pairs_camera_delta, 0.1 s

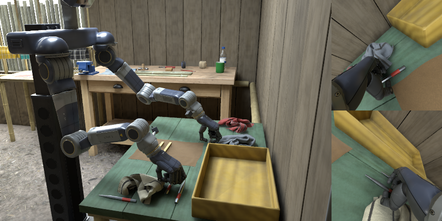R 19 269 1037, 2 95 30, 95 7 -29, 12, tips 17 28 106, 17 66 108, 6 43 74, -10 40 66, -21 39 60. L 215 157 1381, 2 95 30, -96 -6 28, 12, tips 17 -28 107, 17 -66 108, 6 -44 74, -10 -40 66, -21 -39 60. Base. Camera 580, -2 -95 -30

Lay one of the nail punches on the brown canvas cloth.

R: position x=+0 y=+6 z=+2 rotation rx=+0.0 ry=+0.0 rz=+0.0 grip=+1 thumb thumb_x=+0 thumb_y=+0 thumb_z=+0 index index_x=+0 index_y=+0 index_z=+0 middle middle_x=+0 middle_y=+0 middle_z=+0 ring ring_x=+0 ring_y=+0 ring_z=+0 little little_x=+0 little_y=+0 little_z=+0 | L: position x=-1 y=+4 z=+1 grip=+1 thumb thumb_x=+0 thumb_y=+0 thumb_z=+0 index index_x=-1 index_y=+0 index_z=+0 middle middle_x=+0 middle_y=+0 middle_z=+0 ring ring_x=-1 ring_y=+0 ring_z=+0 little little_x=+0 little_y=+0 little_z=-1 | base forward=+0 left=+0 turn_left=+0.0
